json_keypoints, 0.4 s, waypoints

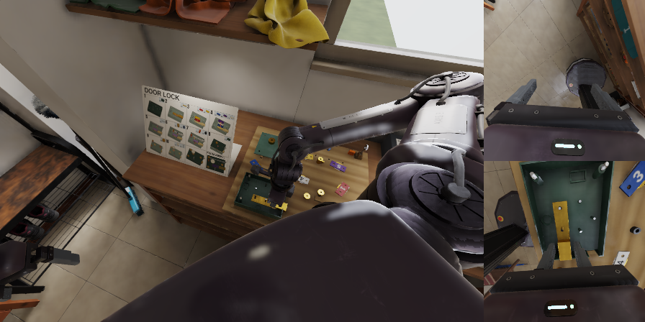R 278 -270 75, 0 0 -100, 63 -77 0, 36. L 333 311 264, 0 0 -100, 0 -100 0, 110. Base. Head -30 56. Camera 117 -36 697, 49 -28 -83, -50 -86 0
{"right": {"points": [278.5, -270.8, 194.5, 260.5, -248.5, 74.6, 296.3, -292.3, 74.4]}, "left": {"points": [333.4, 310.9, 384.0, 333.1, 245.8, 264.1, 333.1, 375.8, 263.9]}, "base": [0.0, 0.0, 0.000], "head": [-0.527, 0.969]}

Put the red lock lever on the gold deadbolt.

{"right": {"points": [256.6, -338.8, 219.6, 247.1, -307.0, 99.7, 266.2, -369.6, 99.5]}, "left": {"points": [332.7, 310.9, 384.3, 332.4, 245.7, 264.4, 332.4, 375.7, 264.2]}, "base": [-0.1, 0.0, 0.000], "head": [-0.525, 0.969]}
